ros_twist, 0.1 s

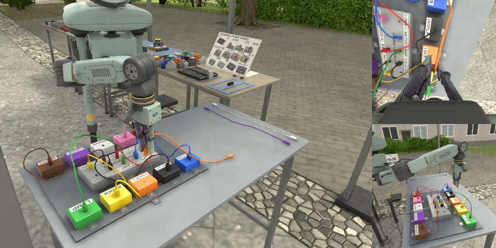R 802 -3 179, -2 6 -100, 87 50 1, 11. Base. Camera 1501 -171 628, -82 34 -46, 37 93 3

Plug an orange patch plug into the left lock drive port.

twist: {linear: {x: -0.010, y: -0.019, z: -0.195}, angular: {x: 0.44, y: 0.17, z: 0.02}}
gripper: {position: 0.006}
cmd_vel: {linear: {x: 0.000, y: 0.000}, angular: {z: 0.00}}
